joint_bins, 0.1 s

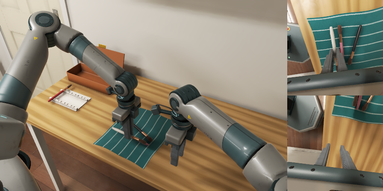R joints 99 18 -88 104 -80 93 -25, 543 -10 113, 0 0 -100, 94 35 0, 36. L joints -54 140 47 122 105 -62 -2, 507 229 53, 0 0 -100, 94 34 0, 11. Torso joints 548. Base. Camera 140 -330 778, 49 61 -61, 78 -63 -1

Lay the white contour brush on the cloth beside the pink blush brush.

128 128 128 128 128 128 128 72 126 129 126 128 125 131 130 0 128 128 128 128
